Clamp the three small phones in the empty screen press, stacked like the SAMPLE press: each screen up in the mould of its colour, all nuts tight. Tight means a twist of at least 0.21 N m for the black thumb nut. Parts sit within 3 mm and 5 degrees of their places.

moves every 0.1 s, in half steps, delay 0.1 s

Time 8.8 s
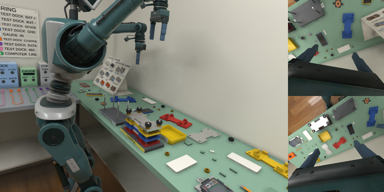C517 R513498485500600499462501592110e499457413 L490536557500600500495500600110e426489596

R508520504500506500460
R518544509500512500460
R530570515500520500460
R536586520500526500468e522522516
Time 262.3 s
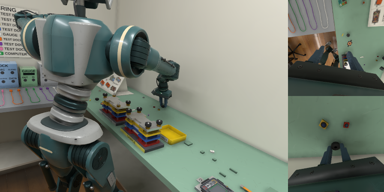C517 R544609561517596522422500562027e535532478 L401536547500600500595500531073e335492514

R500500500
hold
hold
R497478499498498501500
R488454496498494501500
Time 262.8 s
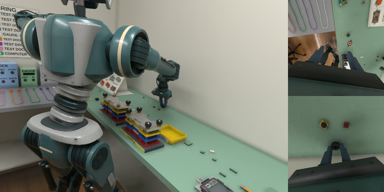C517 R544609561517596522421500562026e535532478 L401536547500600500595500531073e335492514

R462442481498482501500
R432442466496470501500
R414444457494462502500
R404446454492458503500
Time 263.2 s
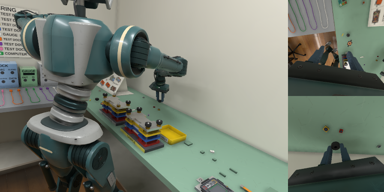C517 R532596555512597523411501546026e544524473 L401536547500600500595500531073e335492514

R402450453494456502500
R402450453494456502500
R403450455496456501500
R403448455496456501500
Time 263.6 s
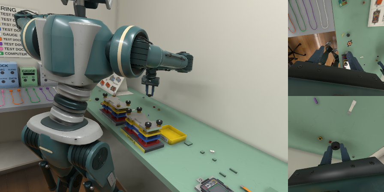C517 R514586547505597522402501520026e547520471 L401536547500600500595500531073e335492514

R403448455499456503500
R403450455499456503500
R402452453501456502500
R399456451501456502500
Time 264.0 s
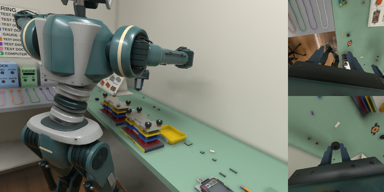C517 R493575537497597522401500487026e547515471 L401536547500600500595500531073e335492514

R399474451501454502500e479482520
R397490450503452503500
R402506453505456503500
R409516457505460503500
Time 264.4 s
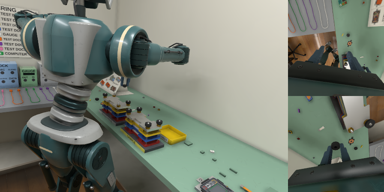C517 R472571527488597522411500455026e543512475 L401536547500600500595500531073e335492514

R432520468503470501500
R460516482503482501500
R483510493
hold
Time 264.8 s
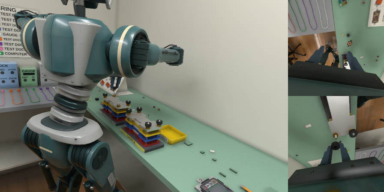C517 R459574522483596522421500439026e537514480 L401536547500600500595500531073e335492514

hold
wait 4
R504508492
R506514487
R505516490
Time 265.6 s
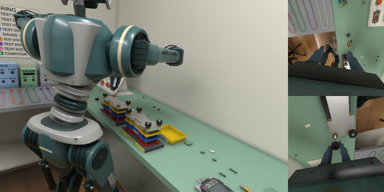C517 R460575521483596522421500439026e538515479 L401536547500600500595500531073e335492514

R503514495
R499516498
R500516500
R500518500
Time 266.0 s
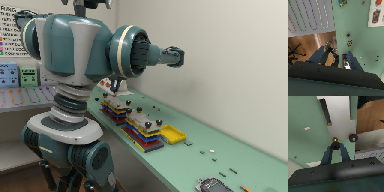C517 R460578520483596522421500439026e538516479 L401536547500600500595500531073e335492514

R500518500
R500512500
hold
hold
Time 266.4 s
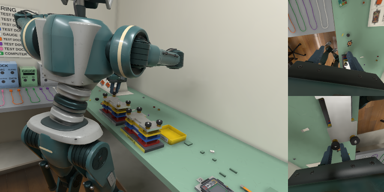C517 R460581520483596522421500439026e538518479 L401536547500600500595500531073e335492514

R500502500500500500510
hold
hold
hold
